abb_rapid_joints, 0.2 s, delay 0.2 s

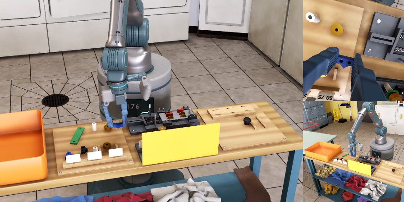R joints 11 27 111 5 42 -19, 522 -79 860, 0 7 -100, -6 100 7, 31. Torso joints 93. Base. Camera 1927 -116 1725, -87 9 -48, 10 99 0
MoveAbsJ [11.0,26.9,111.4,5.5,42.4,-18.8], vmax, fine, tool0;
g_MoveTo 30.9;
Set_torso [92.7];
Set_base [0.0,0.0,0.0];

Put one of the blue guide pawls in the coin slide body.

MoveAbsJ [0.0,19.9,121.0,6.6,39.6,-10.5], vmax, fine, tool0;
g_MoveTo 25.2;
Set_base [-0.1,0.2,0.0];
